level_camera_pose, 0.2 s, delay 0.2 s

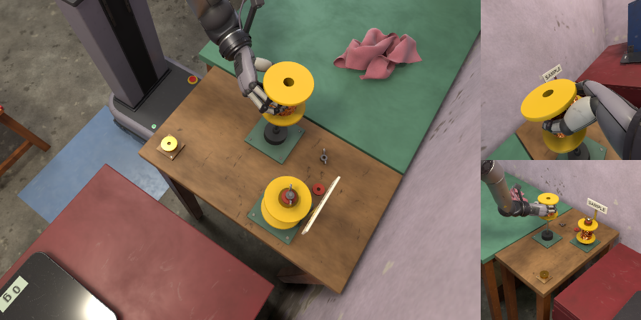R 89 510 332, 89 36 -28, -30 0 -95, 47, tips 12 9 105, 20 68 105, 5 69 105, -9 36 47. Base. Camera 703, 1 93 36, 100 -1 0
R522627333589536472470500405047t500500500i500500500m500500500r500500500 B500500500

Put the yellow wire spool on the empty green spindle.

R522644333589536472470500405033t505530493i499485498m501485497
